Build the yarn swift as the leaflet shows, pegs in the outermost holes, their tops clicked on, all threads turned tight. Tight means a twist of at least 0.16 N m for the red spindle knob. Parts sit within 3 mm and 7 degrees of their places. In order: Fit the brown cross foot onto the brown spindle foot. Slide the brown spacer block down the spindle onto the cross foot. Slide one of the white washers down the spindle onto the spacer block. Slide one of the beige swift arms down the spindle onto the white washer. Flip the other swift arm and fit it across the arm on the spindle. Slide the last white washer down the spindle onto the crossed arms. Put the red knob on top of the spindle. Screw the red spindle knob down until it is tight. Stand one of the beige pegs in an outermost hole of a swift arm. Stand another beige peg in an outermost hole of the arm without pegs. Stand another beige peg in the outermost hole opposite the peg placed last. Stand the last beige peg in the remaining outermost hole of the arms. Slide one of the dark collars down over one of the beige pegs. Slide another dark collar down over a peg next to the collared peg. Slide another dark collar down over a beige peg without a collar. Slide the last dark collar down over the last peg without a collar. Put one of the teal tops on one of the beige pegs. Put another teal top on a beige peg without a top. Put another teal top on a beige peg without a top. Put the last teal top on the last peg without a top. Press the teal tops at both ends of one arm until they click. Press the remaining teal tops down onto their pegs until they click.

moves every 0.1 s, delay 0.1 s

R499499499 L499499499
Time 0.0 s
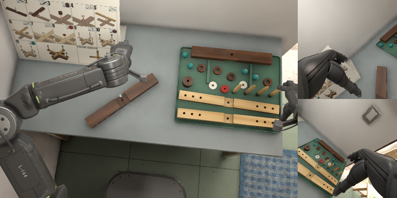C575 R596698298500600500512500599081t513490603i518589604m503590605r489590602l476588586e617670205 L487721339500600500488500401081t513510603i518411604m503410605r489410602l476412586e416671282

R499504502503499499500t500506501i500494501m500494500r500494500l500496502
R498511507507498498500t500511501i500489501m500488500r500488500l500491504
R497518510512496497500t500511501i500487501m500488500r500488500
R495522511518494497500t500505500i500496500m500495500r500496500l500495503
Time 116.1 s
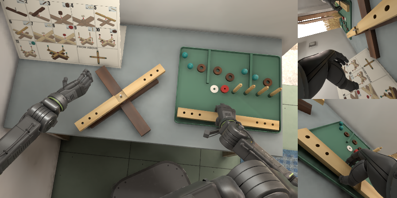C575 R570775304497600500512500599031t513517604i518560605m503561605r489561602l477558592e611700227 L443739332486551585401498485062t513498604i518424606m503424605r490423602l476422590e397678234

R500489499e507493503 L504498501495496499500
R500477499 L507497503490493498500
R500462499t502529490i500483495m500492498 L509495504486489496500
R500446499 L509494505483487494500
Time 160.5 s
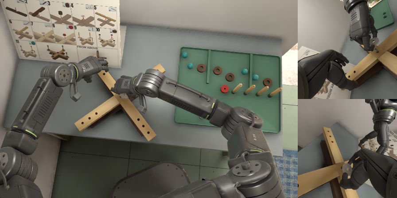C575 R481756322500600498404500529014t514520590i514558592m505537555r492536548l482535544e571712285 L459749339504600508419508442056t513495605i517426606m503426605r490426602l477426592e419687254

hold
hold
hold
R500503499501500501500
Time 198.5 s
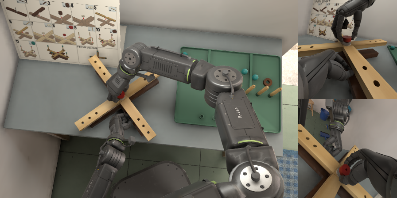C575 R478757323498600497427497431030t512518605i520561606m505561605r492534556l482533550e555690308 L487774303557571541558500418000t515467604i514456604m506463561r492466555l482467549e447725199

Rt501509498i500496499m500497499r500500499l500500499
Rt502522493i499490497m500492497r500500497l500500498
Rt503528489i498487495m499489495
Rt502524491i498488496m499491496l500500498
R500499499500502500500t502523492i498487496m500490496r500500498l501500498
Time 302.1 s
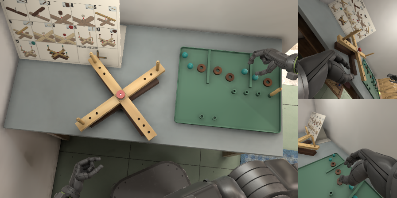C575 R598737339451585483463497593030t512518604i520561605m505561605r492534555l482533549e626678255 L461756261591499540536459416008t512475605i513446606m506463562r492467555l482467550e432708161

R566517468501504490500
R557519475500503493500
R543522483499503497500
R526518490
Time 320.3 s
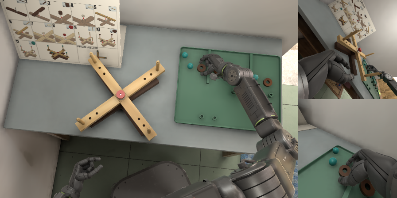C575 R558778356453588497494500600024t513514605i513564605m505537563r492534556l482533550e596709268 L461756261591499540536459416008t512475605i513446606m506463562r492467555l482467550e432708161

Rt499504500i500494500
Rt500505500i500494500
Rt500505500i500494500
Rt500504499i501495499m500500499r500500499
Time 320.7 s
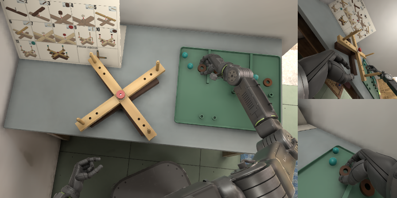C575 R558778356453588497494500600018t513517605i513559606m505537563r492534556l482533550e596709268 L461756261591499540536459416008t512475605i513446606m506463562r492467555l482467550e432708161

Rt500511498i501489497m500500498r500500498l500500499
Rt501516496i502484495m500500497r500500497l501500498
R500498500t500511498i501491498m500500497
R500490500t500508498i501494498m500500497r500500498l501500498
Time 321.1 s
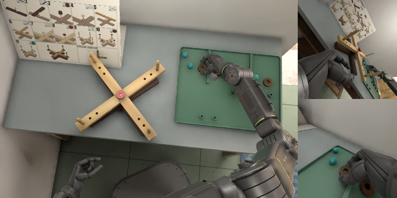C575 R558778356453588497494500600017t513518605i513557605m505537560r492534554l482533548e596709268 L461756261591499540536459416008t512475605i513446606m506463562r492467555l482467550e432708161

R500479500m500500497r500500498l500500498
R500462499i501493498r500500498l500500498
R499447499t500509498i501491498m500500497r500500498l500500498
R494436499t500510498i501489498r500500498
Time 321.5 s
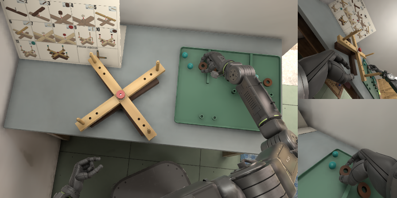C575 R558772356453588497495500600017t513518604i513558605m505537557r492534551l482533546e598708267 L461756261591499540536459416008t512475605i513446606m506463562r492467555l482467550e432708161

R488432499500499500500t500512497i501488497m500500498r500500498l500501498e519486496
R475434499500498500500t500514497i502486496m500500498r500500498
R463440500500497500500t501516496i503485495r500501498
R449452500500496501500t501518496i503483495m500501498l500501499
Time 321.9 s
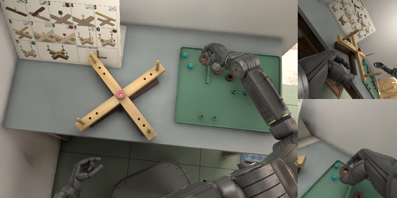C575 R554752356454589497494500600016t513518604i512557605m505537554r492534549l482534544e605704265 L461756261591499540536459416008t512475605i513446606m506463562r492467555l482467550e432708161

R439463500500495501500
R433474500500495501500r500501499
R429480500500494500500
R428484500500494500500
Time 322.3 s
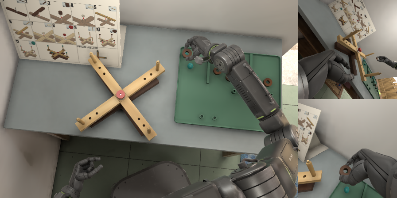C575 R536740356453588495489500599016t513519604i513557605m505538553r492535548l482535543e600705270 L461756261591499540536459416008t512475605i513446606m506463562r492467555l482467550e432708161

R427486500500494500500
R427487500501495500500r499501499
R427487500501495501500
R427487499501495501500
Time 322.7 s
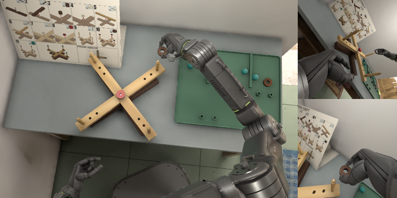C575 R513737356454589492483501599016t513519604i513557605m505538553r492536547l482535543e587710278 L461756261591499540536459416008t512475605i513446606m506463562r492467555l482467550e432708161

R427487499500494501500
R427487499500494500500
R427487500500495500500
R427487500500495500500
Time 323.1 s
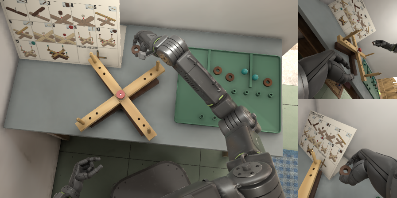C575 R491733357455588489477501597016t513519604i513557605m505538553r491536547l482535543e570711285 L461756261591499540536459416008t512475605i513446606m506463562r492467555l482467550e432708161

R427488500501495500500
R426491499501495500500e446483520
R428497499501495500500e453476523
R441510499500496500500e463476520
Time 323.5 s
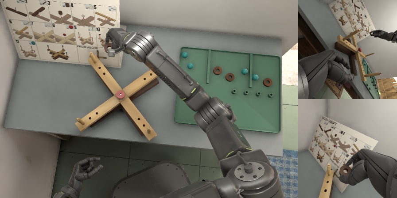C575 R468730357456589486472501596016t513519604i513557605m505538553r491536547l482535543e552708291 L461756261591499540536459416008t512475605i513446606m506463562r492467555l482467550e432708161

R457522500500497501500e471483512
R476527500
R489526500
hold
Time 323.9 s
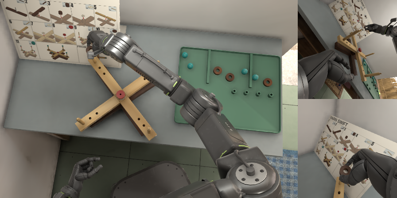C575 R454736357456588485469501595016t513519604i513557605m505538553r491536547l482535543e542702296 L461756261591499540536459416008t512475605i513446606m506463562r492467555l482467550e432708161

R501510499t502514496i502486496
Rt501509498i501491498
Rt501507499i501493499
hold
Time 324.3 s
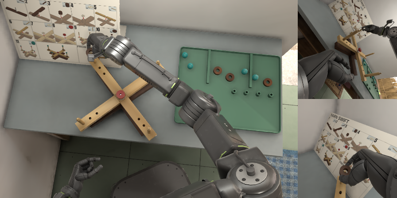C575 R453739357455588485468501595017t513518604i513558605m505538553r491536547l482535543e541703295 L461756261591499540536459416008t512475605i513446606m506463562r492467555l482467550e432708161

R501499500m500500501r500500501
hold
R500502500500500499500
R500507499500500498500
R500517499
R500527499
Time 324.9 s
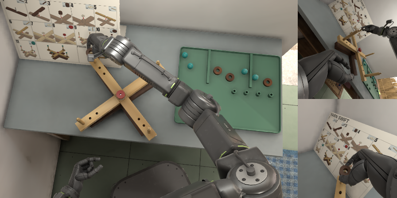C575 R453740357456589485469501595017t514518605i513558605m505538553r491536548l482535543e540703295 L461756261591499540536459416008t512475605i513446606m506463562r492467555l482467550e432708161

R501537499
R501543499
R503539500501501500500t500510498i501490498
R504532501501502500500t500511498i501489497r500500499
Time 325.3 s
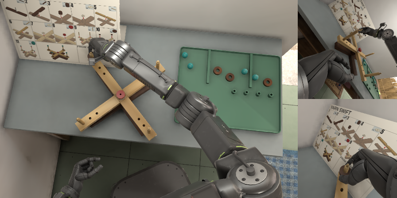C575 R453750357457589484468501595017t514518605i513558605m505538553r491536548l482535543e538703294 L461756261591499540536459416008t512475605i513446606m506463562r492467555l482467550e432708161

R506522502501504500500t500513497i501487496m500500499
R507516503500505500500t501511498i501489497
R506510502t501508498i501493498
hold
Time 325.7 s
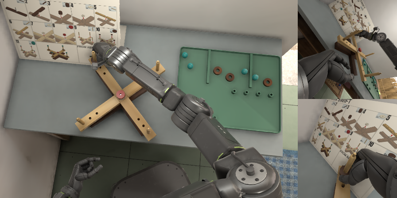C575 R454759358457589486471501596017t513518605i512557605m505538553r491536547l482535543e535704292 L461756261591499540536459416008t512475605i513446606m506463562r492467555l482467550e432708161

Rt500508499m500500501
hold
hold
hold
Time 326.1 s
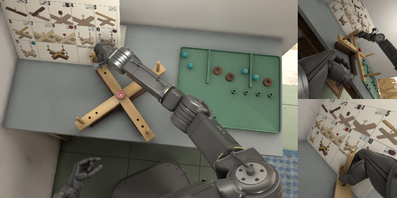C575 R455760358456589487473501596017t514518605i513558605m505538553r491536547l482535543e535704292 L461756261591499540536459416008t512475605i513446606m506463562r492467555l482467550e432708161

hold
hold
R501498500
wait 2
Rt500504499i501496499
Rt500501500i500499500
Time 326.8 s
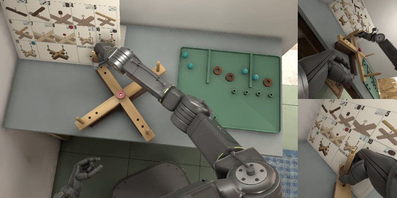C575 R455760358456589487473501596017t514518605i513558605m505538554r491536547l482535543e535704292 L461756261591499540536459416008t512475605i513446606m506463562r492467555l482467550e432708161

Rt500499500i500501500
Rt500498500i500502500
Rt500498500i500502500
Rt500497500i500503500
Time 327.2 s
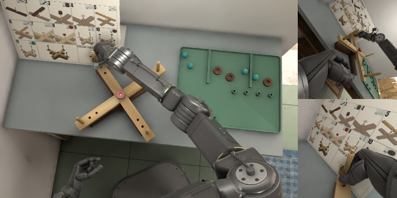C575 R455760358456589487473501596020t514516605i513559605m505538554r491536547l482535543e535704292 L461756261591499540536459416008t512475605i513446606m506463562r492467555l482467550e432708161

Rt500493500i500508500m500499503r500500502l500500501
Rt499494500i500508500m500500505r500499503l500498505
Rm500500505r500498504l500499503
Rm500500505r500499505
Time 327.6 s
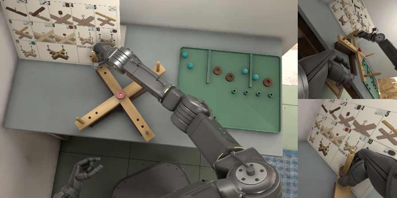C575 R455760358456589487473501596029t513510605i513567605m505537556r491535549l482534545e535704292 L461756261591499540536459416008t512475605i513446606m506463562r492467555l482467550e432708161

Rm500499504r500500503l501500501
Rt500500499r500501503
R501492499r500500502l500500501
R501479499t500501500l500500501
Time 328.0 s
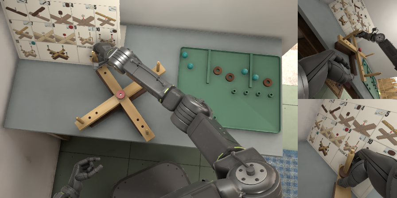C575 R455760358456589487473501596031t513509605i513569605m505536562r491534553l482533547e535704292 L461756261591499540536459416008t512475605i513446606m506463562r492467555l482467550e432708161

R502462499l500500501
R503445499r500500501l500500501
R508435499l500500501e522496511
R517430499500499500500
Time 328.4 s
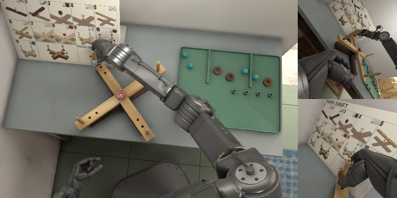C575 R455751358456589487473501596030t513510605i513569605m505536562r492534555l482533548e538705293 L461756261591499540536459416008t512475605i513446606m506463562r492467555l482467550e432708161

R532438498
R549452497500498500500l501500501
R563470496500497500500
R572486496
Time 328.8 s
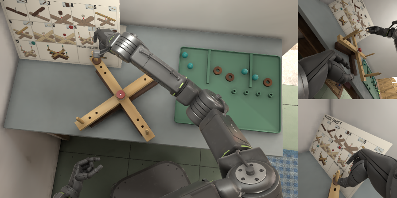C575 R462732358457589487473501596030t513510605i513569605m505536562r492534556l482533549e548704296 L461756261591499540536459416008t512475605i513446606m506463562r492467555l482467550e432708161

R576499496499497501500
R577506496499497501500
R577510496500497500500
R577511496500497500500
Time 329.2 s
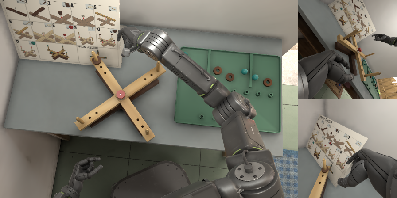C575 R484729357456589486471500596030t513510605i513569605m505536562r492534556l482533550e568705293 L461756261591499540536459416008t512475605i513446606m506463562r492467555l482467550e432708161

R577511496500497500500
R577511496499497500500
R577511497500497500500
R577510497500497500500
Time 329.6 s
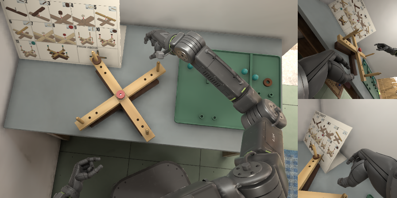C575 R508733356456589485468500595030t513510605i513569605m505536562r492534556l482533550e587703287 L461756261591499540536459416008t512475605i513446606m506463562r492467555l482467550e432708161

R577510497500497500500
R576510496500497500500
R576510496500497500500
R575510496
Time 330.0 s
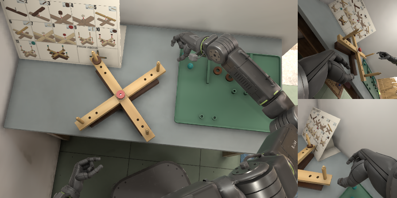C575 R531737355457589484465500594030t513510605i513569605m505536562r492534556l482533550e604696280 L461756261591499540536459416008t512475605i513446606m506463562r492467555l482467550e432708161

R575512497500498500500
R574515497500497500500
R571523496
R565533496500498500500
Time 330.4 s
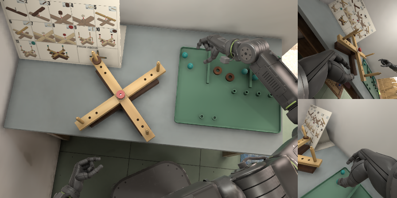C575 R555740354457589483462500593030t513510605i513569605m505536562r492534556l482533550e614688274 L461756261591499540536459416008t512475605i513446606m506463562r492467555l482467550e432708161

R553546497500498500500
R536558498
R520560498
R507555498
